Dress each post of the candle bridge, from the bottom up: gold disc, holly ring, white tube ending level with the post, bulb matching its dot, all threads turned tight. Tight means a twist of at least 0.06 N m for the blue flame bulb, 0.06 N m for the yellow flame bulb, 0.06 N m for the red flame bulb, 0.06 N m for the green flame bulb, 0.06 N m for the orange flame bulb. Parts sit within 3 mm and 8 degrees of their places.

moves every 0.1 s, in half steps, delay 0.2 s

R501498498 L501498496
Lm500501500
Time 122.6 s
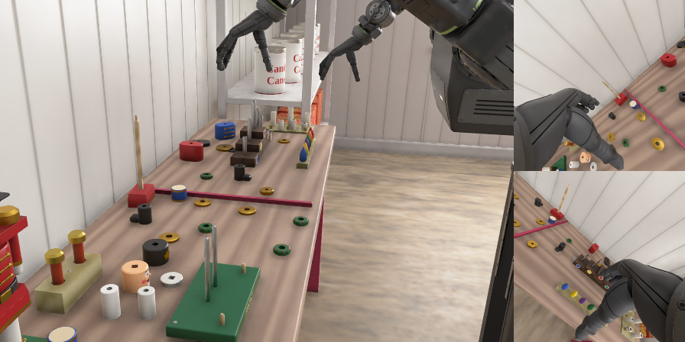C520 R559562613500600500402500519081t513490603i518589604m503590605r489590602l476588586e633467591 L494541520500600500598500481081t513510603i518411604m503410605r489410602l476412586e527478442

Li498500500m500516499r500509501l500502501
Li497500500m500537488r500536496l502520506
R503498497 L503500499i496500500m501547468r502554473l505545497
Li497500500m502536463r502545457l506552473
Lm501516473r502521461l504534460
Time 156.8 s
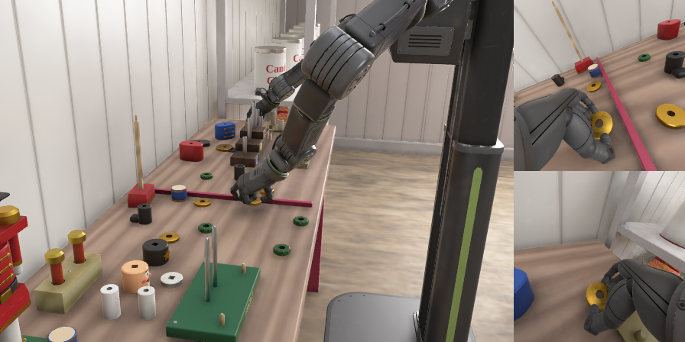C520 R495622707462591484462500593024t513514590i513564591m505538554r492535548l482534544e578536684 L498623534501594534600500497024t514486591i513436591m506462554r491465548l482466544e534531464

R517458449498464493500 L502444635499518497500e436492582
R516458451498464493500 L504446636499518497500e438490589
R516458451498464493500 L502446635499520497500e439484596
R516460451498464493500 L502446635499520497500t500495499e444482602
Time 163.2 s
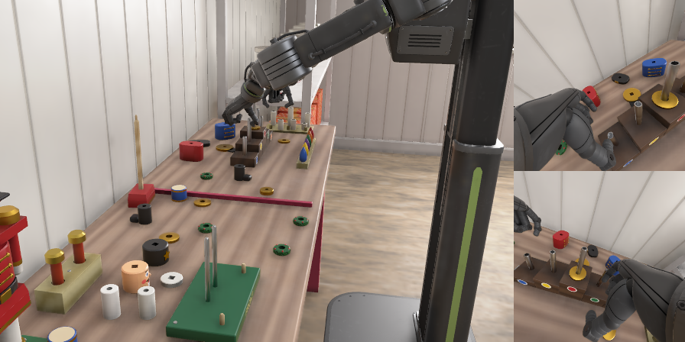C520 R520595650496594466407509536035t513507593i513572594m505537562r492534556l482533549e595514695 L488599610514595529597493477035t513493593i512428594m505464562r492466555l482467550e516540515

R569520365497474501500 L469518376499466502500e515506414
R565520363499472502500 L467518376499464504500e518504418
R556520360499472502500 L467520376499464504500e521502421
R548520358499472504500 L467518376499464504500e525500424
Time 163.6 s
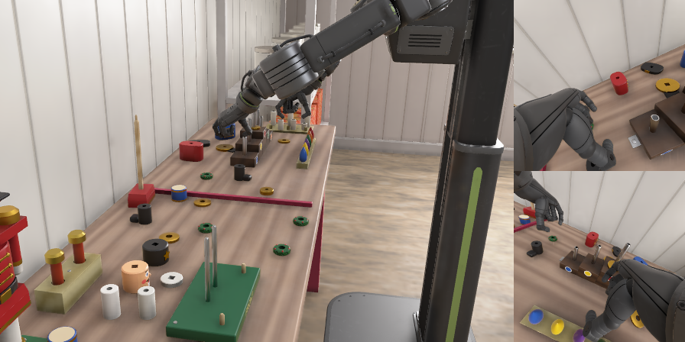C520 R531598628499594465403508522035t513507593i513572594m505537562r492534556l482533550e591522693 L482602590507595531600494496035t513493593i512428594m505464562r492466555l482467550e518541501

R539520355497472503500e420578449 L469518376499466502500e526498426
R531520352497472503500e413582436 L469518376499464502500e527496431
R521520351499472504500e410580422 L469518376499464502500e527494435
R513520351499472502500e409578410 L469518376499464502500e528492440
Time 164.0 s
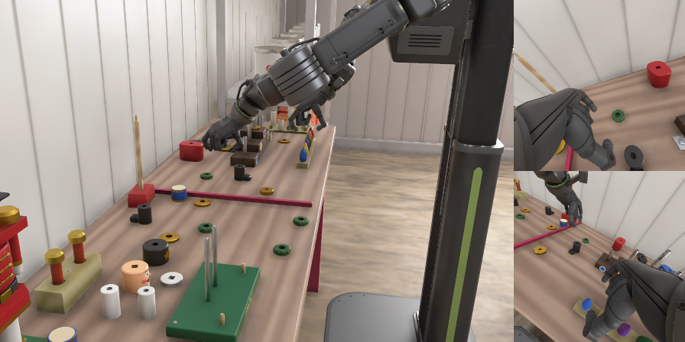C520 R539602605503593465400506506035t513507593i513572594m505537562r492534556l482533550e579535686 L477605569499595532599495516035t513493593i512428594m505464562r492466555l482467550e522541488

R500520351499472502500e411572398 L468518378499466504500e527492443
R492518350499472502500e414562390 L468518378499466504500e527492450
R482518353499472504500e417550385 L468518378499466504500e526490454
R474518353499472504500e423538380 L468516378499466502500
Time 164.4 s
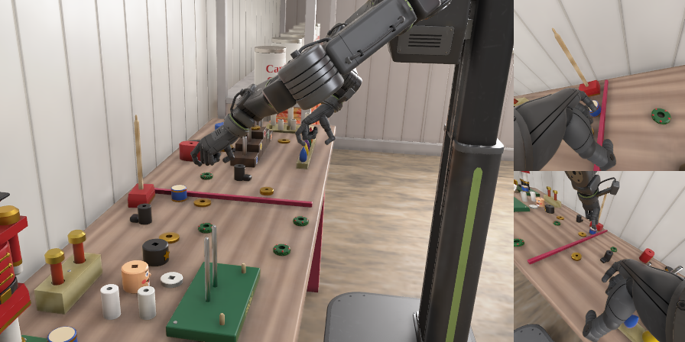C520 R541605584507593465400505492035t513507593i513572594m505537562r492534556l482533550e568544674 L472608552493595531594496533035t513493593i512428594m505464562r492466555l482467550e526540480

R469518355497472503500e428528378 L468516378499466502500
R465516354497474503500e436520374 L468516378499468502500
R465516356497474503500e443512372 L468518378499468504500
R465518356499476504500e452506369 L467518380499470504500
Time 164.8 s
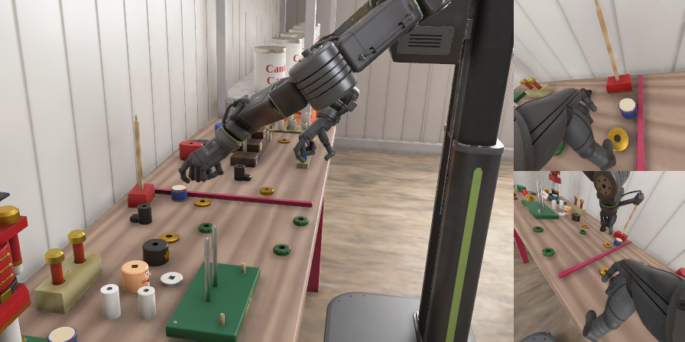C520 R538608559511593466403503476035t513507593i513572594m505537562r492534556l482533550e555552654 L467611532486595529586497550035t513493593i512428594m505464562r492466555l482467550e530538473

R464518358499476504500e461500368 L469518381497470503500
R463520360499478504500e480506367 L469518383497472501500
R464530364499478504500e508522370 L469524387499472502500
R469542376497482503500e536536375 L473532397499476502500
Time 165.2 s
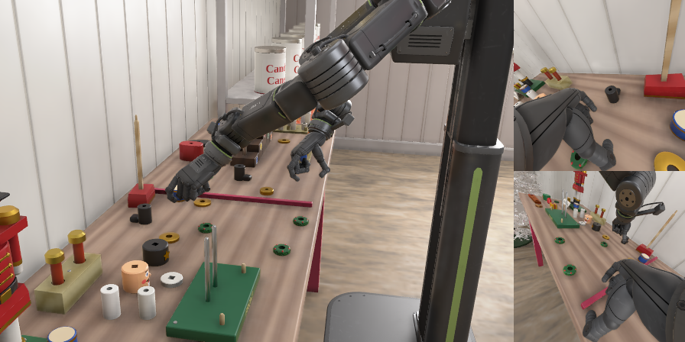C520 R532612532515593468408501461035t513507593i513572594m505537562r492534556l482533550e545554627 L460615509479595525575499566035t513493593i512428594m505464562r492466555l482467550e534536467

R477552408497488501500e551542401 L481538422499484502500
R486556445497494501500e552538431 L489540450
R495542477e538528462 L497528478
R499524496 L500514494497498501500
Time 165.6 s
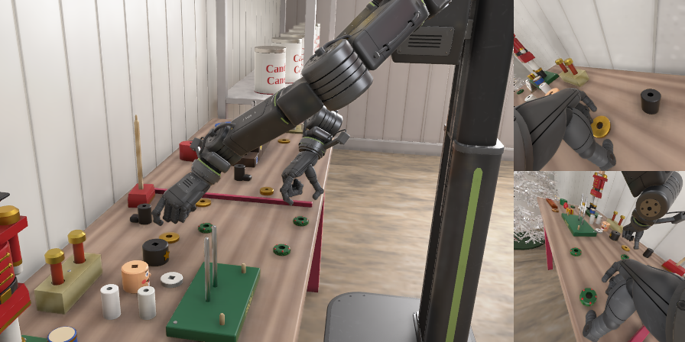C520 R527619512518593469412500452035t513507593i513572594m505537562r492534556l482533550e552559609 L456621492476594522566499575035t513493593i512428594m505464562r492466555l482467550e535537467

hold
hold
L502498501500500500500
R501500503
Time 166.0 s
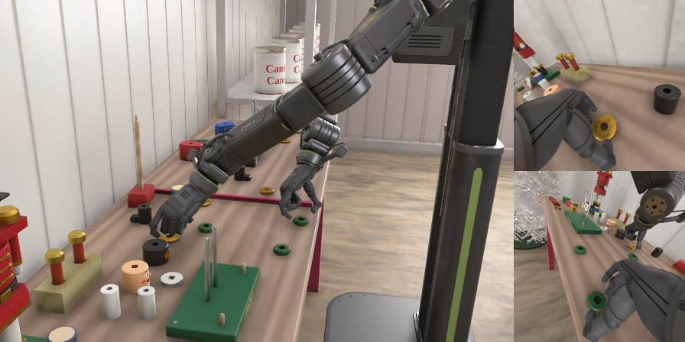C520 R527623511518593469413500451035t513507593i513572594m505537562r492534556l482533550e554561607 L455623491475595521565500576035t513493593i512428594m505464562r492466555l482467550e535538468

hold
hold
hold
hold
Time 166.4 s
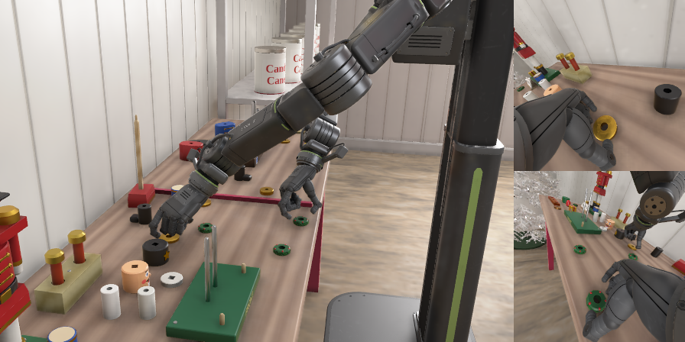C520 R526623511517593468412500452035t513507593i513572594m505537562r492534556l482533550e555561607 L455624490475595521565500576035t513493593i512428594m505464562r492466555l482467550e535538468

R501500503 L503496505
R501500504
hold
hold
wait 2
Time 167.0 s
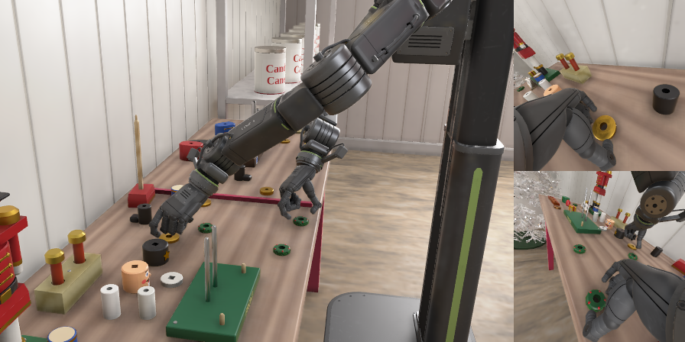C520 R526623511517593468412500452035t513507593i513572594m505537562r492534556l482533550e555562608 L455623491475595521565500576035t513493593i512428594m505464562r492466555l482467550e535538468

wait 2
R504512501e511508491 L497512501
R504522499500498500500e523514487 L495524503
R504528499e519512485 L495530503
R504522501e508504488 L497522501
R502512501
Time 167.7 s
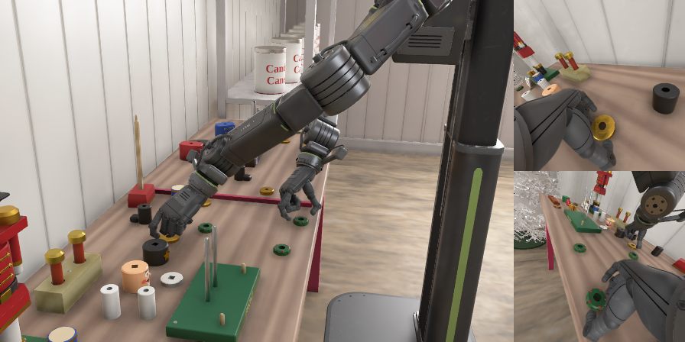C520 R526626511518593469413500451035t513507593i513572594m505537562r492534556l482533550e557563607 L455626491475595521565500576035t513493593i512428594m505464562r492466555l482467550e534540470

L502504501
L502502501t501500500
hold
hold
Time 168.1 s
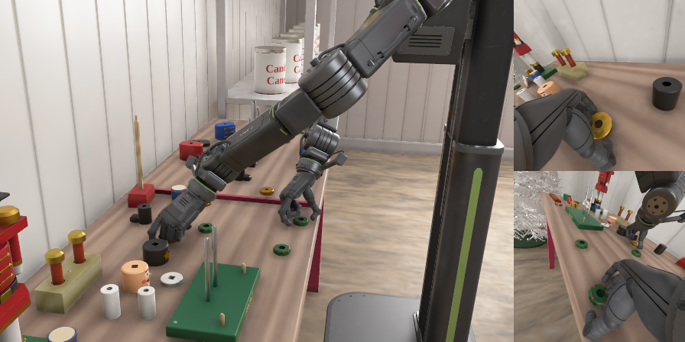C520 R527628511518593469413500451035t513507593i513572594m505537562r492534556l482533550e557563606 L454628491475595521565500576035t513493593i512428594m505464562r492466555l482467550e534541471

Rt500506498i500495497 Lt500494498i501505498
hold
Ri500495498
Rt501503499i501496500 Lt500496499i500503499
Rt501505499i501495500 Lt500495500i500505500
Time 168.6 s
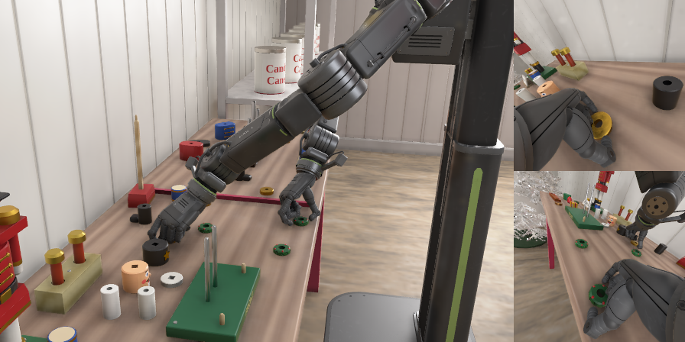C520 R527628511518593469413500451027t513512591i513567591m505537562r492534556l482533550e557563606 L454628491475595521565500576028t513488591i513433592m505464562r492466555l482467550e534541472

Ri501495500 Li500505500
Ri500495500 Lt499500500i500501500
Rt500502500i500495500 Lt500498499i501503498m500500499r500500499l500500499
Ri500495500 Lt500497499i500504498m500500497r500500497l500500498
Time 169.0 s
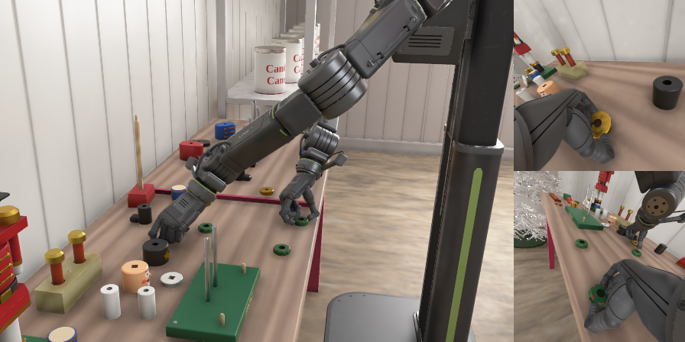C520 R527628511518593469413500451020t514516590i514562591m505537562r492534556l482533550e557563606 L454628491475595521565500576025t513486591i513435592m505464562r492466555l482467550e534541472

Rt500498500i500499499 Lt501495499i501505499
Rt500501500i501497499m500500498r500500498l500500499 Lm500500497l500500498
Rt500503499m500500497l500500498 Lm500500497r500500498l500500498
Rt500505499i500496499r500500497l501500498 Li500504499r500500498
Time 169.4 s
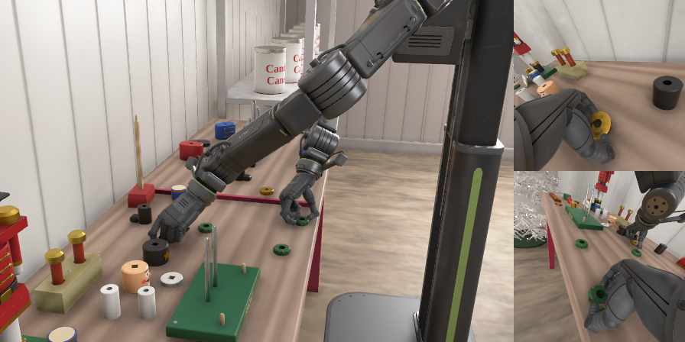C520 R527628511518593469413500451020t514516590i514559591m505537562r492534555l482533550e557563606 L454628491475595521565500576024t513486590i514436591m506463559r492466553l482467547e534541472

Ri500495499m500500497l501500498 Lm500500497r500500498l501499498
R502500501m500500497r500500498l501500498
Rr500500498l500500498e492494498
Rm500500497r500500498l500500498 L502500501m500499499r500499498l500499499
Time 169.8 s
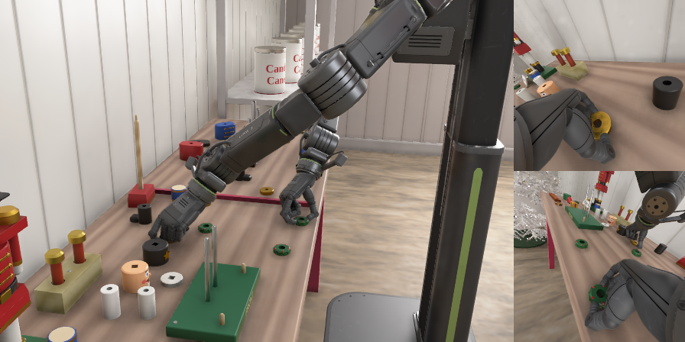C520 R527628511518593469413500451018t514518590i514559592m505537558r492534553l483533547e557563606 L454628491475595521565500576024t514486591i513436591m506463555r492467550l482466545e534541472

R501500503
Ri501494498m500500498r500500498l500501498
L501496503
L501488503
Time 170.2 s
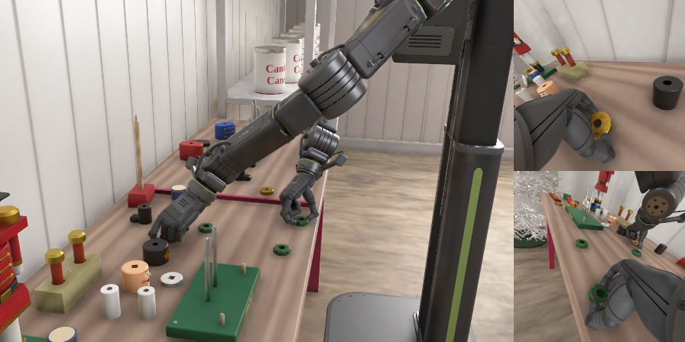C520 R527628511518593469413500451017t514518590i514559592m505537555r492534550l482533545e556562606 L454628491475595521565500576024t514486590i513436591m506463554r492466549l482465544e534541472

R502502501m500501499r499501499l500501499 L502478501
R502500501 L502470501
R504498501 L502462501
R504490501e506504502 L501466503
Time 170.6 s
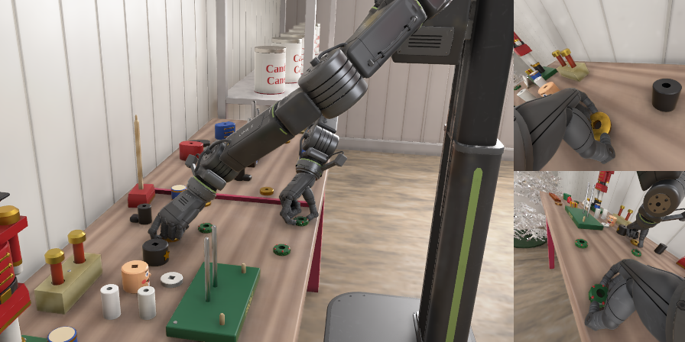C520 R526628511518593469413500451018t514518590i514559592m505537554r491535549l482534544e556562606 L454626491475595521565500576024t514486591i513436591m506462554r492466549l482465544e534540470

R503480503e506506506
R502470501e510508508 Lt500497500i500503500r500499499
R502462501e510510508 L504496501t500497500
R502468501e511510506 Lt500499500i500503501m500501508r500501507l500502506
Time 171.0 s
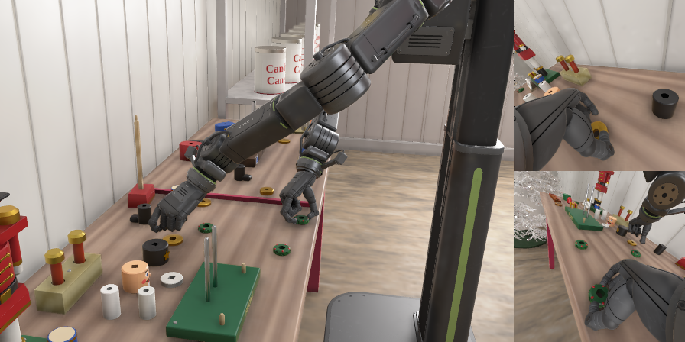C520 R527626511518593469413500451018t514518591i514559592m505538554r491535549l482535544e557563607 L454622491475595521565500576018t514482590i514440590m506462554r492465549l482465544e534538468

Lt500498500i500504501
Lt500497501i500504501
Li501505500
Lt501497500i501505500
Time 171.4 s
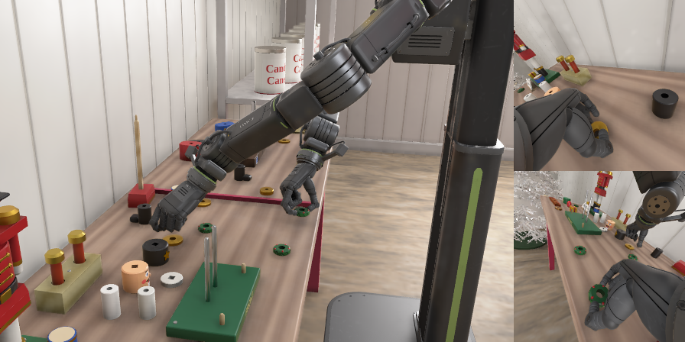C520 R527622511518593469413500451018t514518591i514559592m505538554r491535549l482535544e559565608 L454622491475595521565500576013t514479590i514444592m506464562r492467555l482467550e535538468

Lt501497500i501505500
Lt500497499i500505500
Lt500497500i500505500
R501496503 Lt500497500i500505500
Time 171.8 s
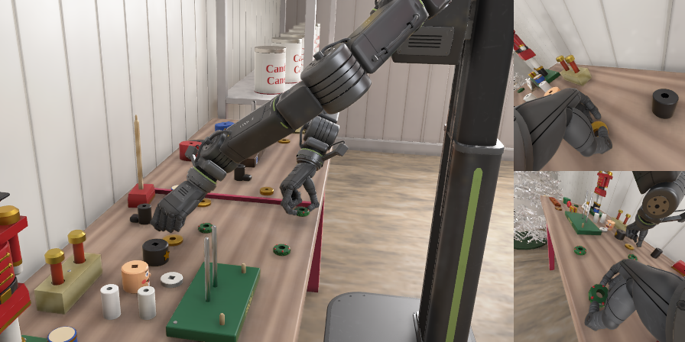C520 R527622511518593469413500451018t514518591i514559592m505538554r491535549l482535544e559565608 L454622491475595521565500576006t515475591i515450592m506464562r492466555l482467550e535538468

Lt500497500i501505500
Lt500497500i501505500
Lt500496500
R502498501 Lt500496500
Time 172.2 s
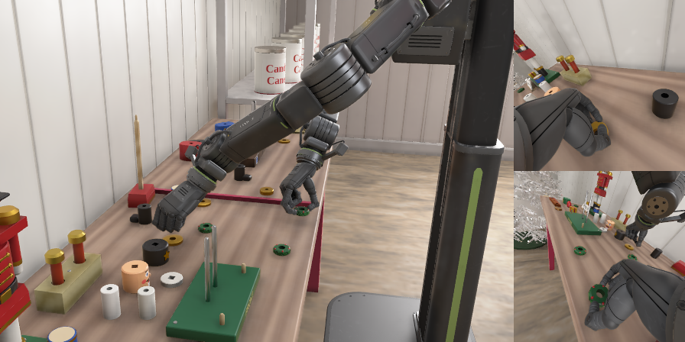C520 R527622511518593469413500451018t514518591i514559592m505538554r491535549l482535544e559565608 L454622491475595521565500576000t515472591i516456592m506464562r492466555l482467550e535538468

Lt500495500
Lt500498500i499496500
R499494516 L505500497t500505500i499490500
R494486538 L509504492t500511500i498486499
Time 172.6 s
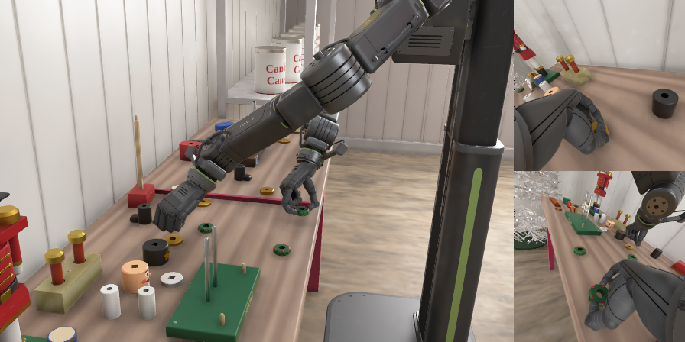C520 R527622511518593469413500451018t514518591i514559592m505538554r491535549l482535544e559565608 L454622491475595521565500576000t514468591i516457592m506463562r492466555l482467550e535538468

R487476573500502500500 L513508487t499516500i498483499
R481468603 L515508486t498517500i497483500
R478460627e481482624 L512506489t498513502i498486502
R477456637 L508502494t499510501
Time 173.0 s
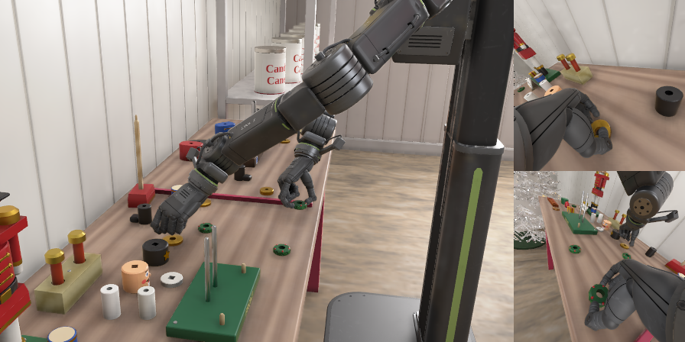C520 R524619520517593468412500452018t514518591i514559592m505538554r491535549l482535544e557565618 L456623489475595521565500576019t514483591i514438591m506463562r492466555l482467550e536538467

R475454641
R475456641
R475456641501500498500e497446627 Lt500501500
R475456641
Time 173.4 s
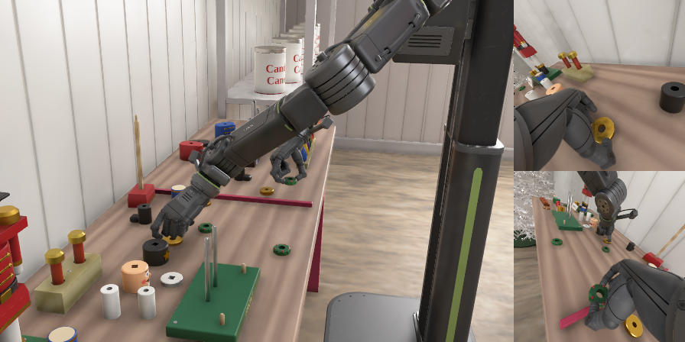C520 R520612543517593468412500452018t514518591i514559592m505538554r491535549l482535544e555560639 L456624488475595521565500576033t513492592i512430593m506463562r492466555l482467550e536538467

R475454643
R475454643
R475454643501498498500
R475456641
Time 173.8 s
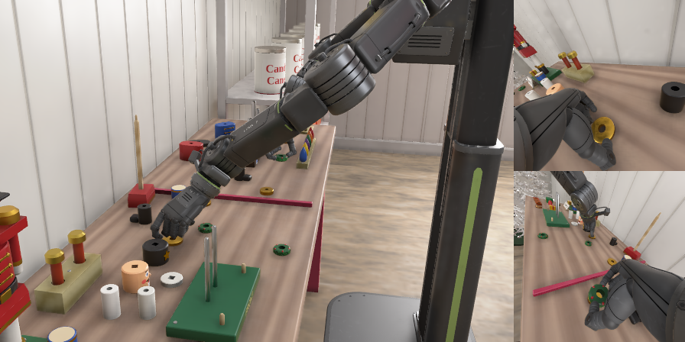C520 R515604565517593469412500452018t514518591i514559592m505538554r491535549l482535544e557550659 L456624488475595521565500576033t513492592i512430593m506463562r492466555l482467550e536538467

R475454641e527408593
R475454641e529404585
R475454643
R475456641501502498500
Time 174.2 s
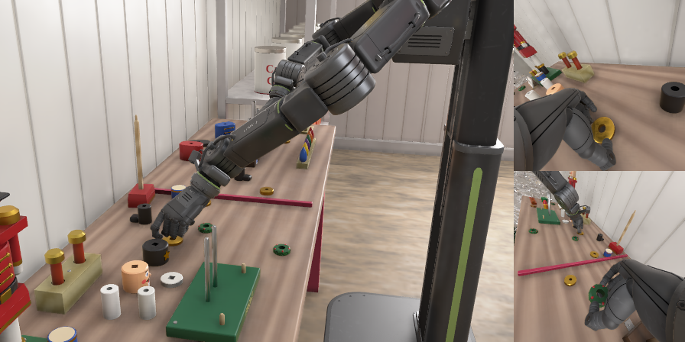C520 R511597588518593469413501451018t514518591i514559592m505538554r491535549l482535544e561536675 L456624488475595521565500576033t513492592i512430593m506463562r492466555l482467550e536538467

R475454641
R474454639
R473454641
R474454639
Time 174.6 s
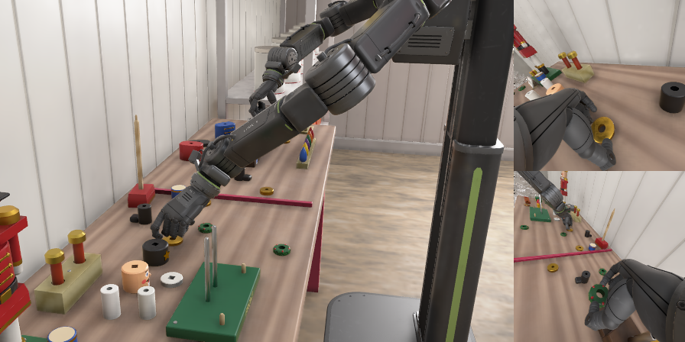C520 R506590612519593469412502452018t514518591i514559592m505538554r491535549l482535544e568523686 L456624488475595521565500576033t513492592i512430593m506463562r492466555l482467550e536538467

R476458639
R477464636499498497500
R481480616
R487500586
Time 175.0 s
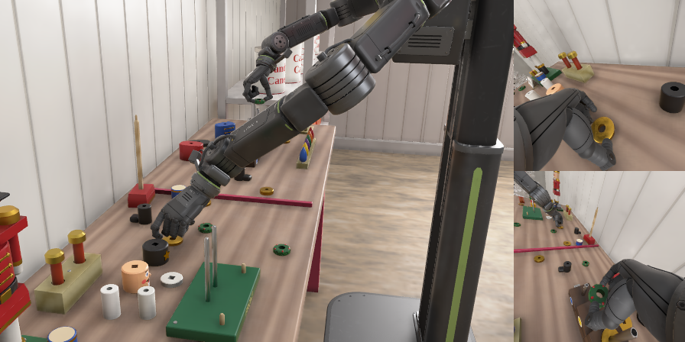C520 R501583634519593469412502452018t514518591i514559592m505538554r491535549l482535544e576518691 L456624489475595521565500576033t513492592i512430593m506463562r492466555l482467550e536538467

R492512552500500500500
R498512525
hold
hold
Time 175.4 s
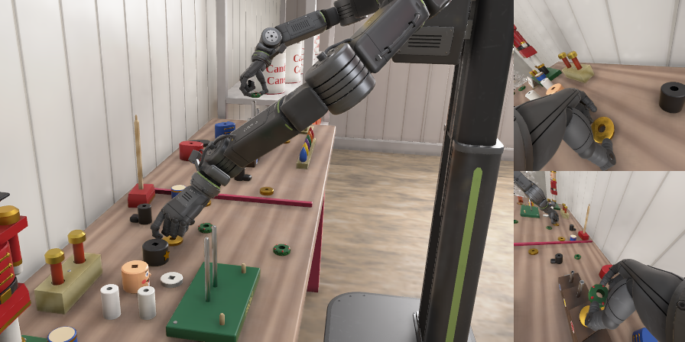C520 R499584646520593468412502452018t514518591i514559592m505538554r491535549l482535544e578519691 L456624489475595521565500576033t513492592i512430593m506463562r492466555l482467550e536538467

hold
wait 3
R501500496 L503500499
hold
hold
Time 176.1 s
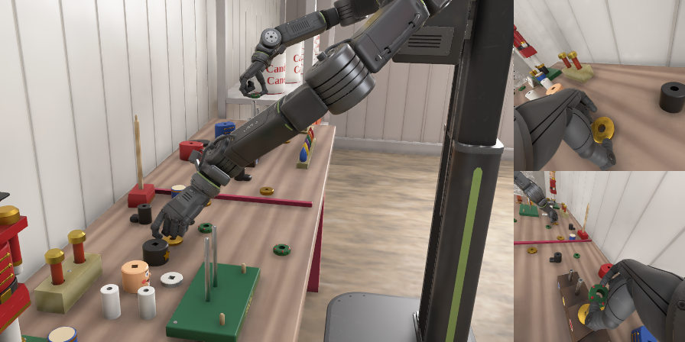C520 R499584646520593469412502452018t514518591i514559592m505538554r491535549l482535544e578519691 L456624489475595521565500576033t513492592i512430593m506463562r492466555l482467550e536538467

hold
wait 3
L503510499
L503522497
L503526497
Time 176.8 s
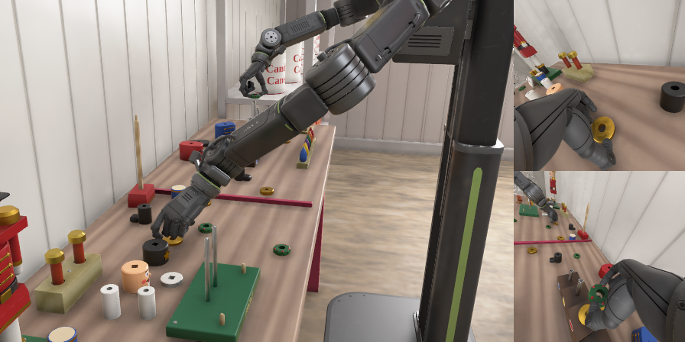C520 R499584646520593469412502452018t514518591i514559592m505538554r491535549l482535544e577519691 L457624488475595521565500576033t513492592i512430593m506463562r492466555l482467550e536538467

L503522499
L502512501
hold
Li500499500
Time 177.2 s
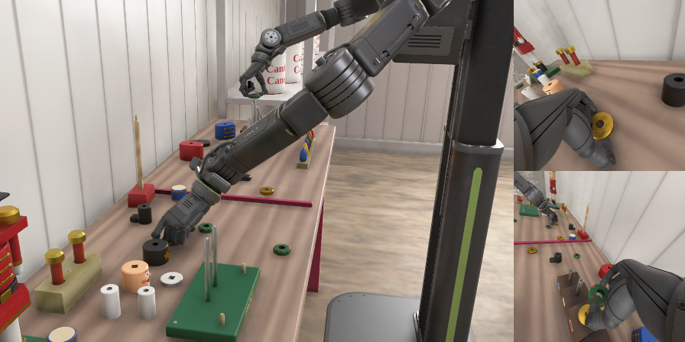C520 R499584646520593469412502452018t514518591i514559592m505538554r491535549l482535544e577519691 L457628488475595521565500576033t513492592i513430593m506463562r492466555l482467550e536541469

Rt499503498i501495499r500501499
hold
Li500499500
R500498500 Lt500495498i500504498
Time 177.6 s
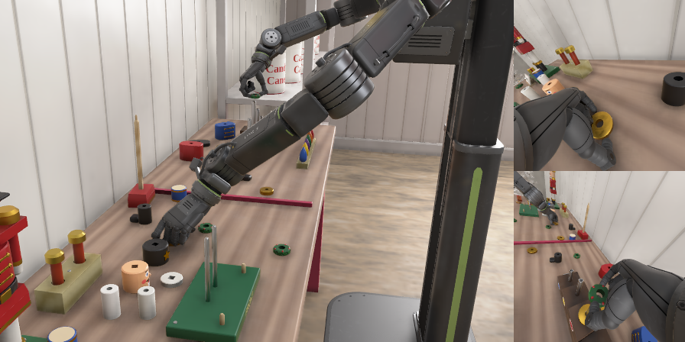C520 R499584646520593469412502452018t514518590i514559592m505538554r491535548l482535544e577519691 L457628488475595521565500576033t513492592i513429593m506463562r492466555l482467550e536541469

R496500499
Lt500495499i500504499
R496502499 Lt501495500i501505500
R500504500 Li501505500
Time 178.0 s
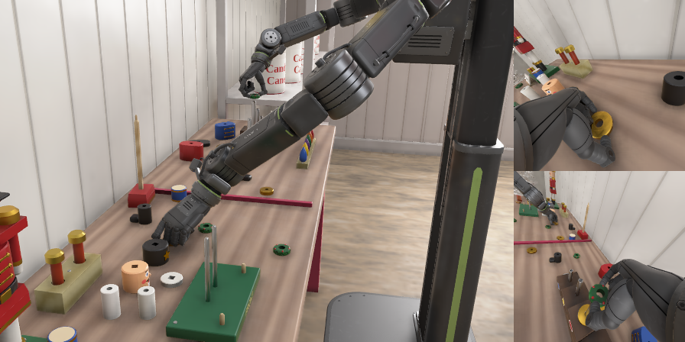C520 R499584646520593469412502452018t513519590i514560592m505538554r491536548l482535544e577519691 L457628488475595521565500576028t513488590i513433591m506463562r492466555l482467550e536541469

R500510500 Lt500499500i500501500
R502516501 L502500501t499498499i500502499m500500499r500500499l500500499
R502520501 Lt499497499i500504499m500500497r500500497l501500498
R502530501 Lt500496499
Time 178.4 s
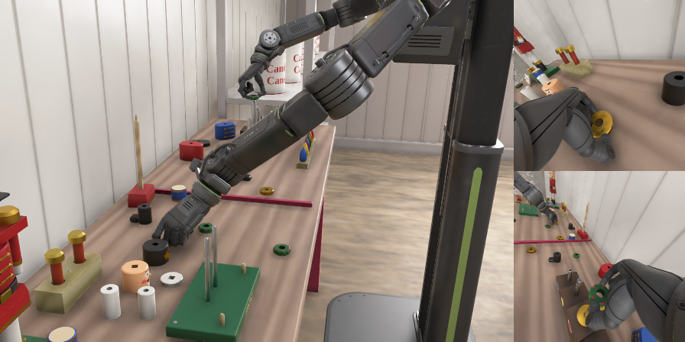C520 R498585646520593469412502452018t513519590i514560592m505538554r491536548l482535544e577519690 L457628488475595521565500576025t513487591i513434592m506463562r492466555l482467550e536541469

R503546499e484514491 L501496498i501505499m500500497l501500498
R503564499e482526486 L501490498m500500497r500500498l500500498
R501580498 L501482498t501496500r500500498l500500498
R502584501 L502474501m500500497r500500498l500500498
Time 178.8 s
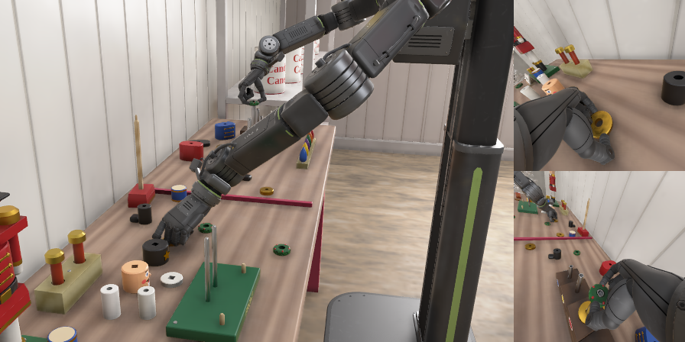C520 R498593646520593469412502452018t513518590i514560592m505538554r491536548l482535544e575522689 L457628488475595521565500576024t513486590i514436591m506463558r492467552l483467547e536541469

R500578500502500501500 L502468501
R502558501 L502470501t500495499m500500498r500499498l500499498
R502534501
hold
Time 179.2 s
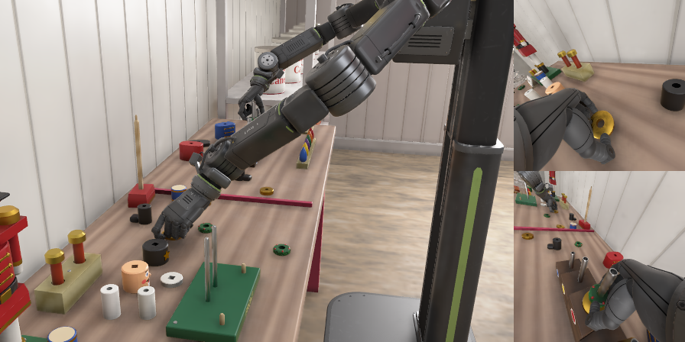C520 R498604646520593469412503452018t513518590i514560592m505538554r491536548l482535544e573528686 L457624488475595521565500576024t514486591i514436591m506463556r492467550l482467546e536539467

L502496501
Lm500499499r499499499l500499499
hold
Rt500502499i500496499 L503498503
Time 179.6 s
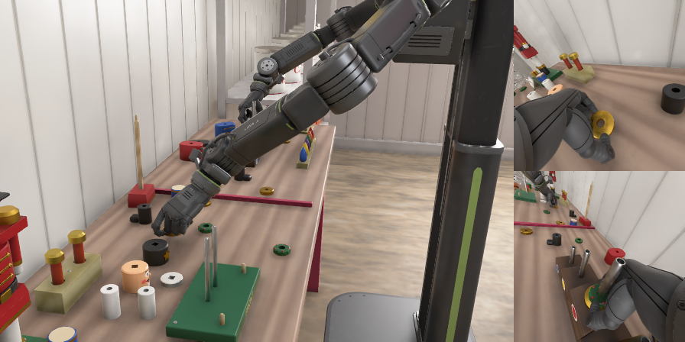C520 R498607646520593469412503452018t513518590i514560592m505538554r491536548l482535544e572530685 L457623488475595521565500576024t513486591i514436591m506463554r492465549l482466544e537538466

R501498498t500501500i500498500 L506496519500504500500
R501496498t500499500i500501500 L514490542501510498500
Ri500501500 L522484574501518498500e492496504
R502496501t500498500i500502500 L531478600501524498500e489496507
R502486501t500497500i500503500 L535476619501530496500e486498512
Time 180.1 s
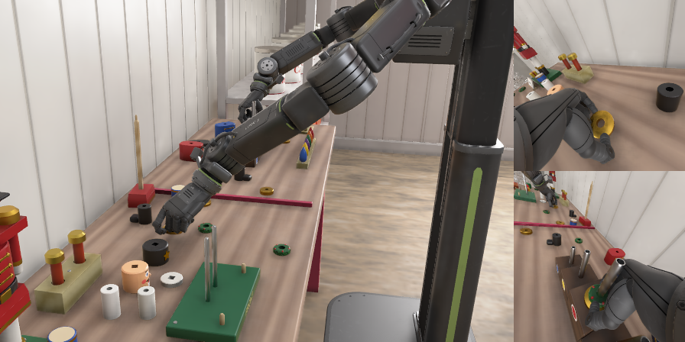C520 R498607646520593469412503452019t514517591i514561592m505538554r491536548l482535544e572530685 L458622492476595522568500574024t513486591i514436591m506462554r491465548l482465544e537538466

R502474501t499494499i499506499m500500501r500500501l500500501 L537474627501534496500e484502516
R503456499t498493500i499507499m500499504r500498503 L540474629502536494500e482504522
R503440499t499495500m500500505l500498505 L540474631501538496500e479504525
R503422499m500500505r500498503 L540472631502540494500
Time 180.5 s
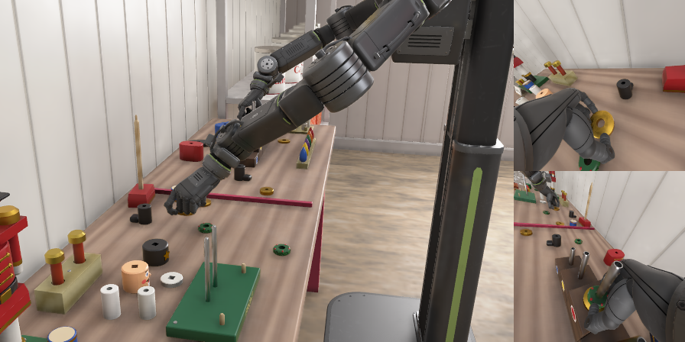C520 R498605646520593469412503452025t513513590i514565592m505538554r491536549l482535544e573528686 L463618511482595526579498561024t513486591i514436591m506462554r491465548l482465544e534537468

R502414501m500500504r500499503l500500503 L540474631500540494500
R503414499m500499503r500500502l500500501 L538472630500542494500
R503422499m500499502r500500502l501500501e508462513 L538474630501542496500e468506546
R503438499r500500502 L538474630501542496500
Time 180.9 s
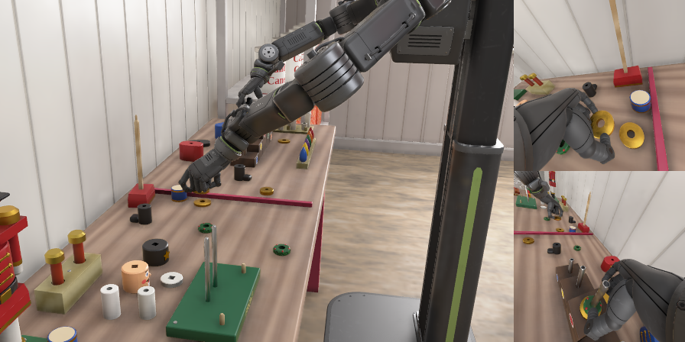C520 R498593646519593469412502452031t512510591i513569592m505537560r492533553l482533548e575522689 L469614533491595529590496543024t513486591i514436591m506462554r491465548l482465544e530539473

R503454499m500500501l500500501 L537472632502542494500
R503474499l500500501 L539472632502542494500
R501486498r500501501 L539472632502542494500e463502570
L540474631502540494500e463498576
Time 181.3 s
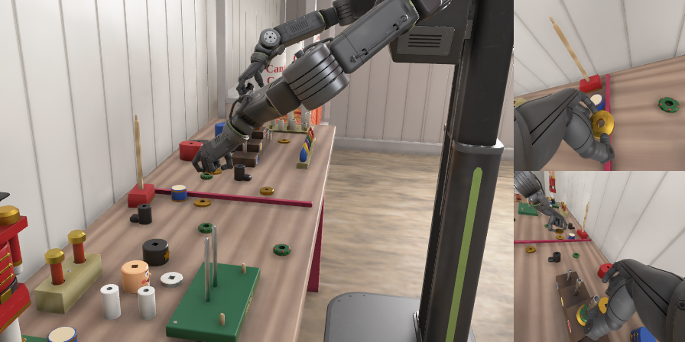C520 R498583646520593469412503452030t512510591i513569592m505536562r492533555l482533549e577518691 L475610555501595530598493520024t513486591i514436591m506462554r491465548l482465544e525540482

L538474630500540494500e463494581
L538472630499540496500e466496586
L540472631501538496500e470496591
L538472630501538496500e474494594
